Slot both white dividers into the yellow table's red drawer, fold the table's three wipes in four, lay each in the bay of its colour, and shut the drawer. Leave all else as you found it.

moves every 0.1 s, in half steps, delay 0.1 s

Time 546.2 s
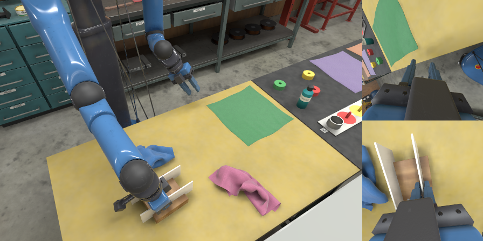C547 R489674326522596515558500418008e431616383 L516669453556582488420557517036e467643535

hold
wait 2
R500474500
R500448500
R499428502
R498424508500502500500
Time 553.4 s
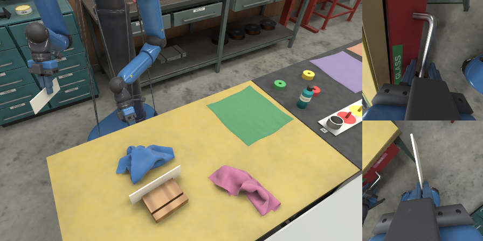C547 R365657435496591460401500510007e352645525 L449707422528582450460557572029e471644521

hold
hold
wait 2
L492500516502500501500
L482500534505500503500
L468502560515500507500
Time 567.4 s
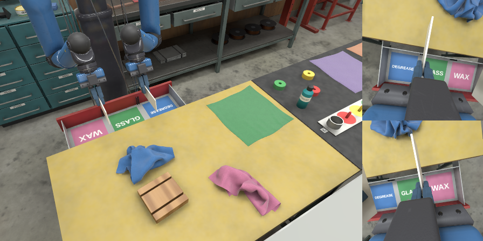C547 R423657420519592465412500452007e361645485 L464660441519592465412500452007e464646530

R473568569517498510500 L465554567507498503500
R478566556513500506500 L472556555505500504500
R485564537507500503500 L481560537
R490560522 L489558519502500501500
R494536508 L494536508
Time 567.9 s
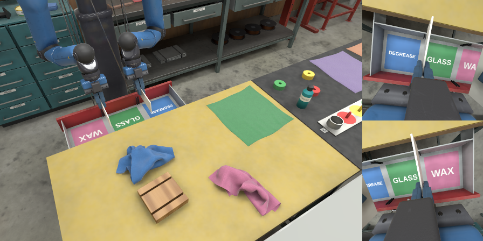C547 R417676435512596477412500452007e349643494 L456676456517594470413500452007e469644546

R497512501 L499512502
R499500502
hold
R500500500 L499500502
R501510498 L500508500
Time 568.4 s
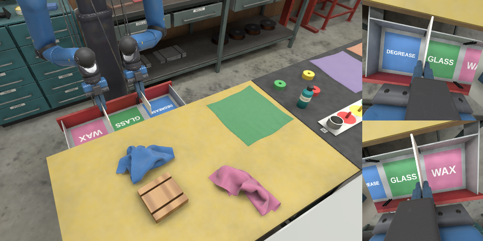C547 R416679435513596477412500452007e347642495 L456679456517594470413500452007e470644548

R502518496 L502518496
R501520498 L501522498
R500520500 L500520500
R498514504 L498512504
R497508505 L497508505
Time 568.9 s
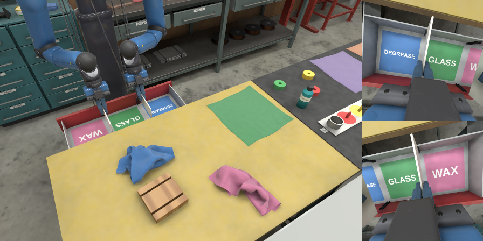C547 R416684435512597477412500452007e346641496 L456684456517594470413500451007e470644549

R498512504 L497514505
R499522502 L498522504
R499530502 L499532502
R500536500 L499538502
R500540500 L499540502
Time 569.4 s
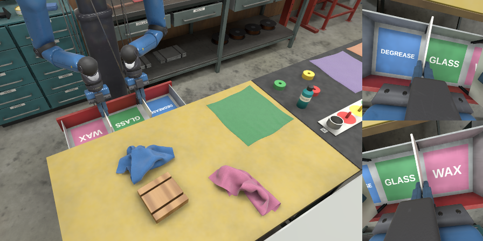C547 R416690435512596477412500452007e345641497 L456690457517594470413500451007e470643550

R500540500 L499540502
R500540500 L499542502
R500538500 L499538502
R500522500 L499524502
R499506502
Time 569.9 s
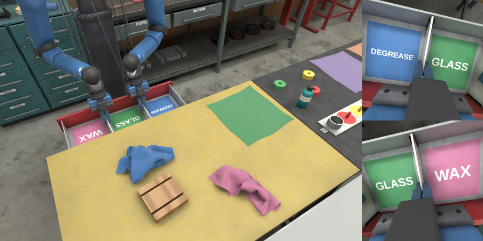C547 R416701435513596477412500452008e345641497 L456701457517594470413500451007e470643550

hold
hold
R497504501502500501516 L502504501500500500516
hold
hold
hold
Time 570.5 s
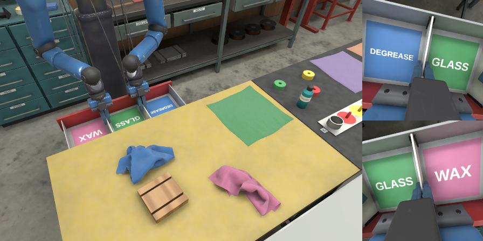C547 R416701435513596477412500452007e345641497 L456701457517594470413500452017e470643550

R500502500
hold
hold
hold
R500454500 L500454500
R502410496500498500512 L499408497500500500512
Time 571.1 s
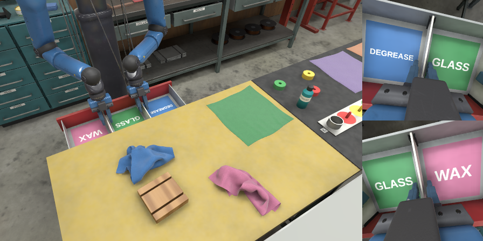C547 R416701435512597477412500452023e345641497 L456701457517594470413500452023e470643551

R506398487500490500500 L500396487502506496500
R514402474500480500500 L502402472502514490500
R521408459500470500500 L500408456503522484500
R524414447500462500500 L501414445503528479500
R528426440500458500500 L503426437504530478500
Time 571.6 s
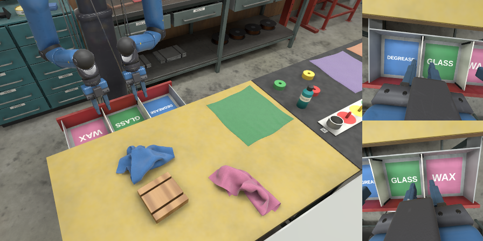C547 R419676430516597479420500440035e353643493 L456675451520593469408506461036e468645542

R530440439500456500500 L502440435504532478500
R532456435495452497500 L501458432505536476500
R534472432491446496500 L500472428504540471500
R534486430489444495500 L499486425503540470500
R534494427489444495500 L498496422503542470500
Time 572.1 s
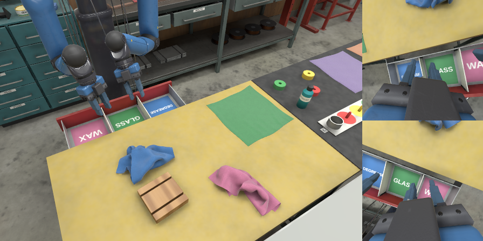C547 R427661413526596486455499411035e371646476 L456661433530588464405529493035e461646521

R534498427492442498500 L499500420503542470500
R535498428495442502500 L500502419503542470500
R534500427496444505500 L500502419504542471500
R534500427496444505500 L499502420504542473500
R534502427497444503500 L498500422502542472500
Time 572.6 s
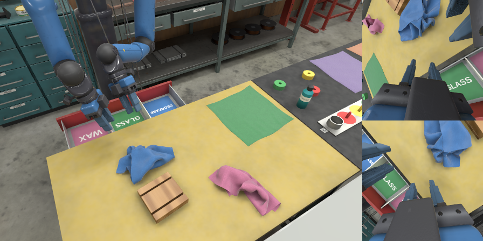C547 R437661393531595496508493401035e382642456 L456661411537581454422554531035e457643508

R534506427497444503500 L497500420502542472500
R532520427500452504500 L497498420503536475500
R532534427504460506500 L498498422500530480500
R529542432506468507500 L497498430500524485500
R526546439506476505500 L497496439501520487500
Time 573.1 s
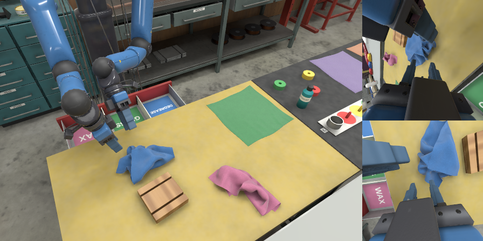C547 R446665372526596511554495416035e394630433 L456661389538573443452568555035e454639496

R519538454503482503500 L498496453500514491500
R508520477 L498498475500508496500
R502506496499498502500
R499500502
hold
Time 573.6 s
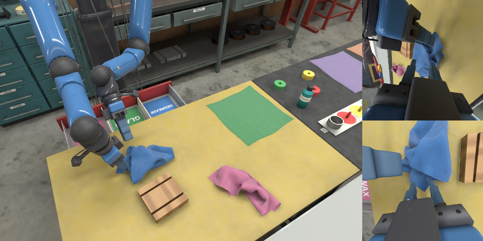C547 R450673362521596519566500425035e400619422 L455660378537571440464570561035e453636489

hold
R500514500 L505520494
R500526500 L510538487
R502530501 L514540484
R501528503 L512534484
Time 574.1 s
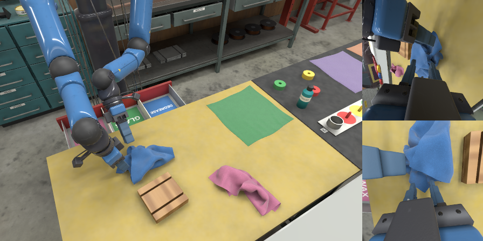C547 R450676362520596518566500425035e400619422 L457664377536571440464570561035e454636489

R499526502 L511524485
R500522500 L508512488
R500512500 L503502493
hold
hold
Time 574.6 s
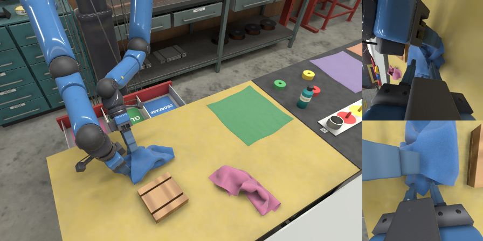C547 R451681362520596518566500425036e400618421 L459670373536571440464571561035e454634487

R499504502500500500490 L501500498500500500465
R499504502500500500490
R499504502500500500490 L500500500
hold
R500504500499500497490
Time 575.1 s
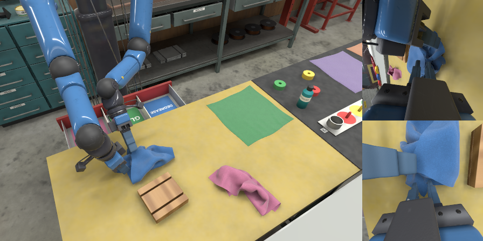C547 R450681363520596518566501425025e400619422 L459670373536571440464571561007e455634487

R500504500501500498490
R500504500500500500492
R500504500500500500492
R500504500500500500495
hold
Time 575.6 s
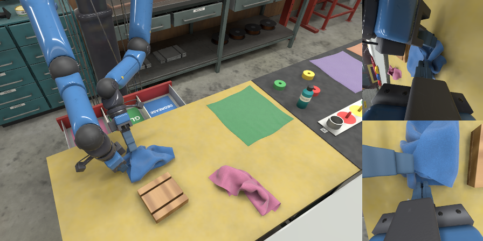C547 R450681363521596518566500425002e400619422 L459670373536571440464571561002e454635487

hold
hold
R521478503487494499500 L534472507497512497500
R540450505476486495500 L570446515494524493500
R549434507471482496500 L585436521494528495500
R550434510471482496500 L584436523494526493500
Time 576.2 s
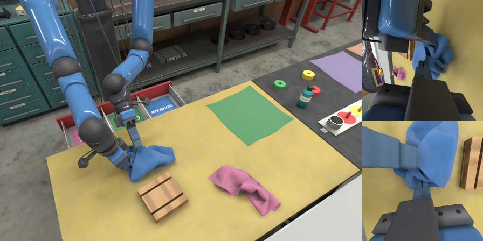C547 R454676363522597510570492429002e401622425 L466664375533569435471573563001e458637491

R549434507475484497500 L583438521494524493500
R548434505478486496500 L585442517496522494500
R549432503480486495500 L585446517496520494500
R548434505482488496500 L585446517496518494500
R550432506479488497500 L587446521496518494500
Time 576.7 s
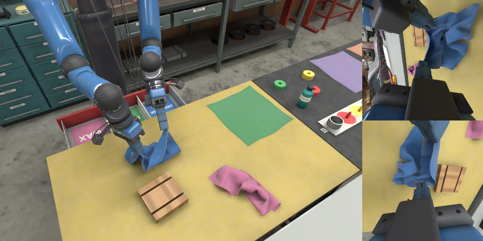C547 R468658365525596491579474444002e406623431 L490648380520564426490576564001e468640497

R551432508479488497500 L587444521495520496500
R551432508479488497500 L587444522495520496500
R550432506480488495500 L587446521496518494500
R550432506480486495500 L586446520496518494500
R550432506481486498500 L586446520496520494500
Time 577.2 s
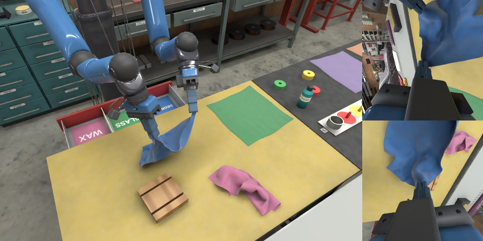C547 R482639366530592476583462459002e414619432 L514633386509560421505579561001e480638495

R552432506481488498500 L586446520496520494500
R552430506480488495500 L587446521495518496500
R549430507480488495500 L587446522495518496500
R549430507479488497500 L585444521496520494500
R551432508479488497500 L585444521496520494500
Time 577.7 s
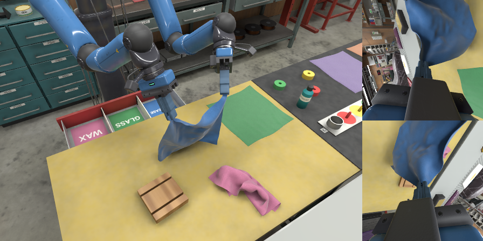C547 R496620368537586463586454478002e423612433 L538618392497557418520581555001e497630490

R548436507482488496500 L580448522497516497500
R529460504488492497500 L549470514499510497500
L514490504
hold
hold
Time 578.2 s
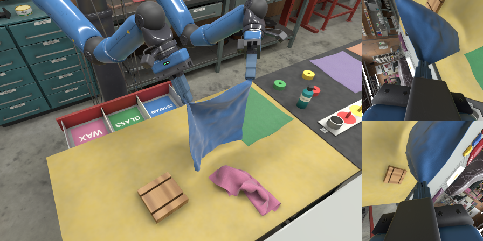C547 R506608370542579456586450491002e429607434 L554608396488556418529581551001e511620488

hold
hold
L502500501
R502500501
hold
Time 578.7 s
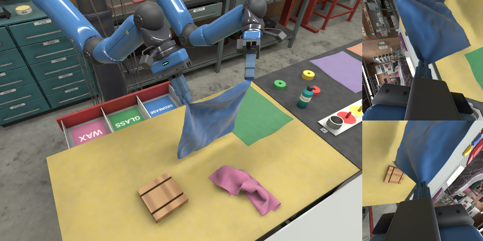C547 R506608369542579456586450491002e429607434 L554608396489556418529581551001e511621488

hold
hold
R499498502
hold
hold
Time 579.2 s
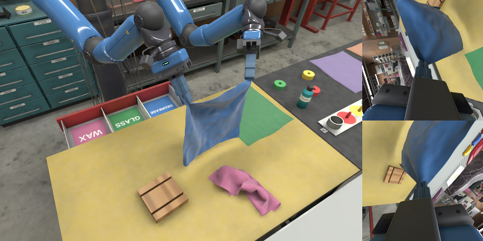C547 R506608369542579456586450491002e429607434 L553608396489556418529581551001e511621488

hold
hold
hold
hold
hold
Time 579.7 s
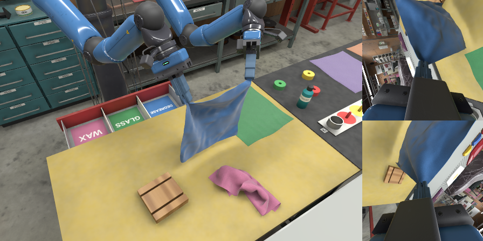C547 R506608370542579456586450491002e429607434 L554608396489556418529581551001e511621488

hold
hold
hold
hold
hold
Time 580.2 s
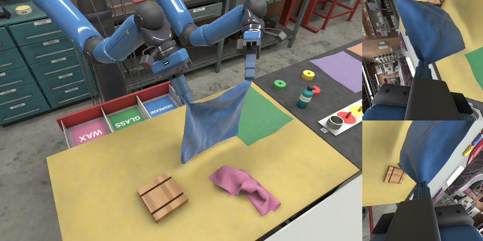C547 R506608370542579456586450491002e429607434 L554608396489556418529581551001e511621488

hold
hold
hold
hold
hold
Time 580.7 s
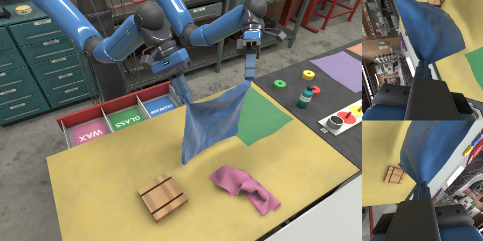C547 R506608370542579456586450491002e429607434 L554608396489556418529581551001e511621488

hold
hold
hold
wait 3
R511506467 L511506467
R523512436 L523512436
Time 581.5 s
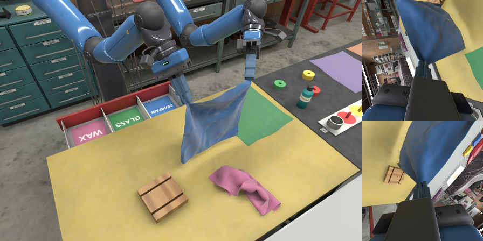C547 R506608370542579456586450491002e429607434 L554608396489556418529581551001e511621488

R526516424500500500500 L526516424
R519520434 L521520435
R506528468498500499500 L508528468504500502500
R492534503496500498500 L493534506507500503500
R479540536495500497500 L479540536509498504500
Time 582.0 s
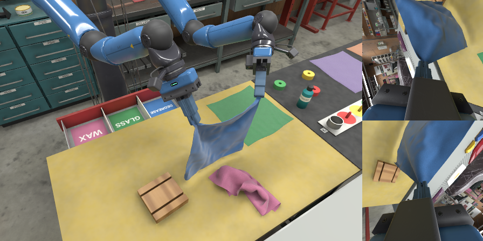C547 R511613354541580456586450490002e430598427 L559614380488557419529581552001e514613480

R469546558495500497500 L470544556511498505500
R462550568496500498500 L462550568510500507500
R460552572496500498500 L460552572510500507500
R460556572496500498500 L459554574511500505500
R460558572 L459556574511502505500
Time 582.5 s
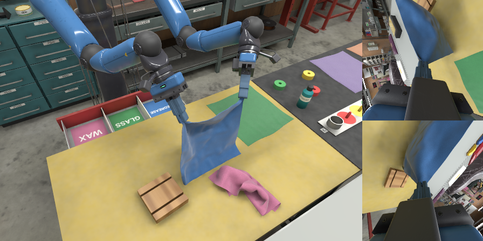C547 R503626369543577452585448493002e421619440 L550626395485563424524577559001e507624489

R461562570498500499500 L460562572509502504500
R462566568 L464566569505500503500
R465568566498500499500 L465568566505500504500
R466570564 L464570563505502504500
R466572564 L464570563505502503500
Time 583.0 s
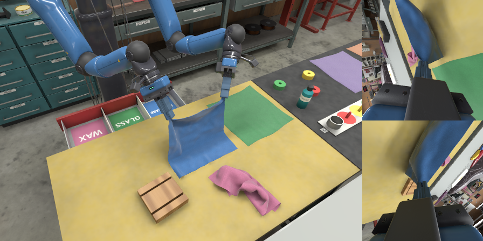C547 R492644388544575451584447494002e406635455 L540644414483568429521573565001e494637504

R464572563498500499500 L464570563505500503500
R465568561 L465568561505500503500
R468564560 L466566559
R471562553 L471560553502500501500
R474560547 L474558547502500501500
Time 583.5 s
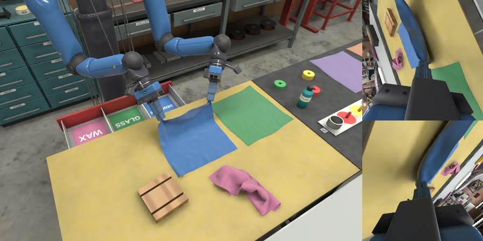C547 R483663405544574450584446494002e389643469 L530663431481570431520571567001e480644518

R477556545 L475556544
R477552540 L477552540
R486532525 L486532525
L496510509
hold
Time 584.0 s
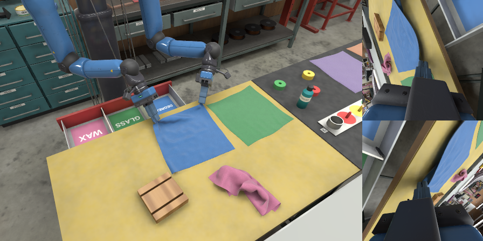C547 R476676416544574450584446494002e377646475 L524676442481570432519571568001e469646526

hold
hold
hold
R497498501
hold
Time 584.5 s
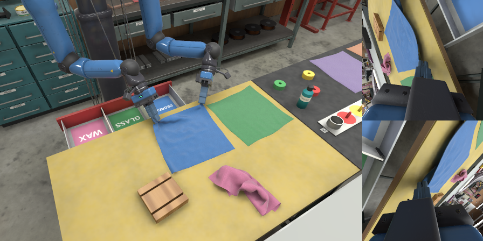C547 R477677416544574450584446494002e378645475 L524677442481571432519571568001e469646526

hold
hold
L500500500
R500500500500500500526 L500500500500500500519
hold
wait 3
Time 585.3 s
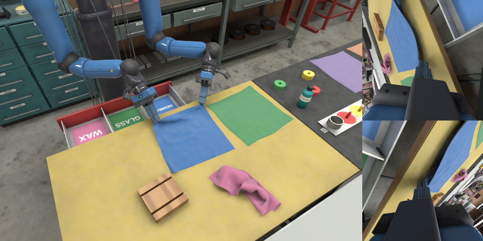C547 R476677416544574450584446494006e377645475 L524677442481571432519571568001e469646526

hold
hold
hold
R484488506501500498509 L501490516502498501517
R459470516503502499500 L505470542504498502500
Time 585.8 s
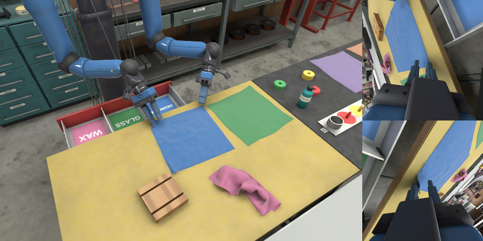C547 R476677416544574450584446494028e377645475 L524677442481571432519571568020e469646526

R462468507515512500500 L508466530513490506500
R492482479534526503500 L511482485525478512500
R522496453545534503500 L515496449536470517500
R533502443547536504500 L517502435540468518500
R533500443548536505500 L516500432538468518500
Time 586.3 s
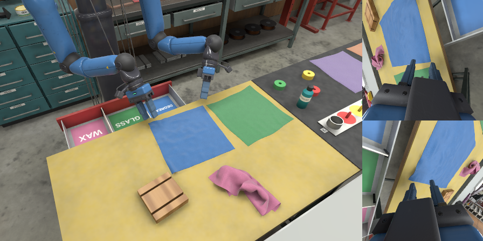C547 R472671413536584461581451469037e383644471 L526671443484580443503558581037e474645522

R531496448548536505500 L510498436539468516500
R531494453547536504500 L508494440539468516500
R532494451545536503500 L509494438538468518500
R532494449547536504500 L510494436538468518500
R535496448547536502500 L510496436539468516500
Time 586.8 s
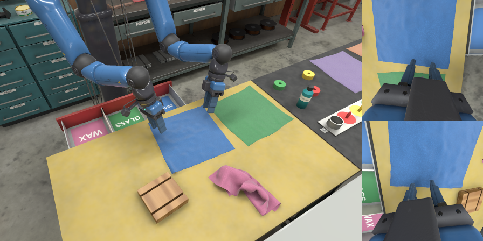C547 R481671398524597492564478426037e406633450 L530671425482594471468522592037e490637500

R527494460535528501500 L507496451530476512500
R510496483517512501500 L503496479513488506500
R500498500 L498496499
R497496505498500499500
hold
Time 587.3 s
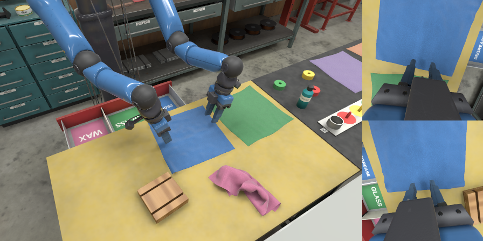C547 R487671390522597513549501413037e415621436 L531671415477597488451499587037e497627485

hold
hold
hold
R503500499 L503500499
R503500499
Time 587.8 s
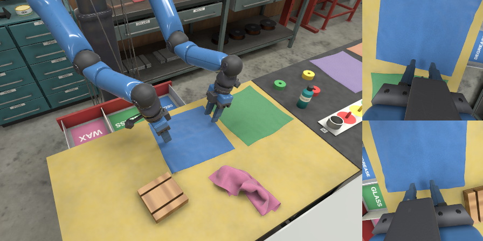C547 R487671390523597513548500412037e415622437 L531671415477597488451500587037e497627485

hold
hold
hold
R496528500500508500500 L503528488500508500500
R494554499500514500500 L506556477500514500500
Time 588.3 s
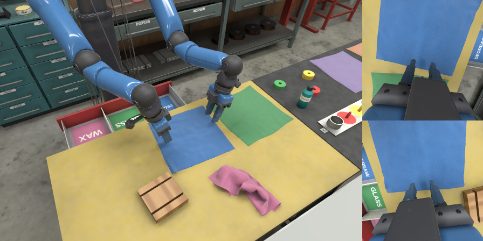C547 R487671390523597512548500412037e415621436 L532671414477597487452500588037e497627485

R496556498500510500500 L504554482500510500500
R499538497 L501538494
R498520499 L500522500
hold
R499504502
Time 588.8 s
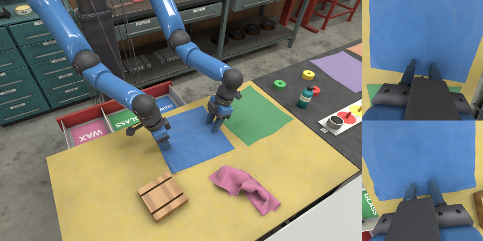C547 R486681390524597511542500409037e414622437 L533681411477597489458500591037e499624482

R500504500500500500490 L500506500500500500490
R500504500500500500490 L500506500500500500490
R499504502500500500490 L500506500500500500490
R500504500500500500490
R500504500502500501490 L500506500500500500490
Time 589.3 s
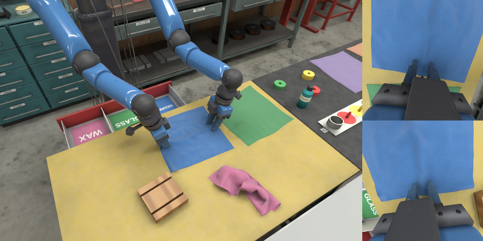C547 R486681390524597510542499409027e414623438 L533681412477597489458500591027e499624482

R500504500502500501490 L500506500500500500490
R500504500500500500490 L500506500502500501490
R500504500500500500490 L500506500500500500490
R500504500500500500491 L500506500500500500490
R500504500500500500491 L497506501500500500491
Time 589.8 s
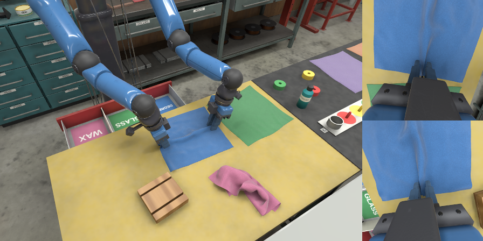C547 R486681390524596511542500409017e414623437 L533681411477597489458500591018e499624482

R500504500499500502493 L498506499500500500491
L500506500501500503491
hold
L499506502500500500500
L497506501500500500495
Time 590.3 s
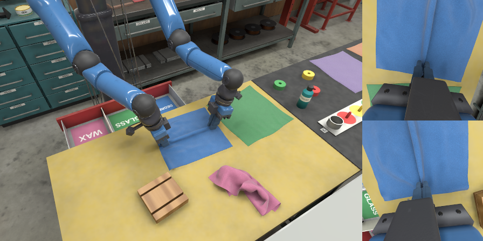C547 R486681390523597510542499409005e414623437 L533681411476597489458500591008e499624482

hold
R500504500502500501495
hold
hold
hold
R500462500488500492500 L498462499489500495500
